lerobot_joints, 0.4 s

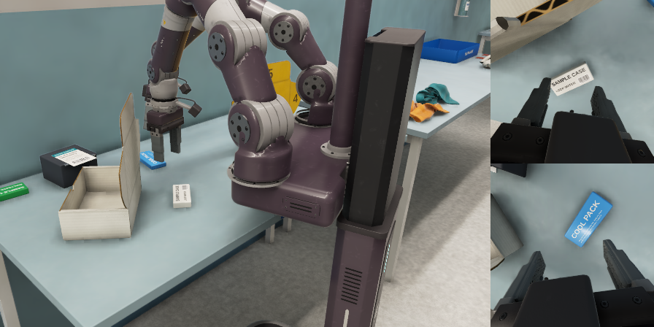R joints -5 35 21 75 16 43 -24, 555 -105 142, 10 20 -97, 30 -94 -16, 86. L joints -23 29 6 114 0 31 20, 397 45 133, 0 0 -100, -6 -100 0, 60. Torso joints 698. Base. Camera -258 925 601, 39 -82 -42, -90 -44 3
{"right_j1.pos": -4.7, "right_j2.pos": 35.4, "right_j3.pos": 20.5, "right_j4.pos": 74.6, "right_j5.pos": 16.2, "right_j6.pos": 43.4, "right_j7.pos": -23.6, "right_grip.pos": 92, "left_j1.pos": -23.2, "left_j2.pos": 28.6, "left_j3.pos": 6.1, "left_j4.pos": 114.3, "left_j5.pos": 0.1, "left_j6.pos": 30.8, "left_j7.pos": 19.7, "left_grip.pos": 64, "t1.pos": 697.7, "forward.pos": 0.0, "left.pos": 0.0, "turn_left.pos": 0.0}

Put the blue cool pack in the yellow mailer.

{"right_j1.pos": -8.2, "right_j2.pos": 50.5, "right_j3.pos": 13.9, "right_j4.pos": 61.8, "right_j5.pos": 1.8, "right_j6.pos": 52.4, "right_j7.pos": 27.5, "right_grip.pos": 92, "left_j1.pos": -23.2, "left_j2.pos": 28.6, "left_j3.pos": 6.1, "left_j4.pos": 114.3, "left_j5.pos": 0.1, "left_j6.pos": 30.8, "left_j7.pos": 19.7, "left_grip.pos": 64, "t1.pos": 697.7, "forward.pos": 0.0, "left.pos": 0.0, "turn_left.pos": 0.0}
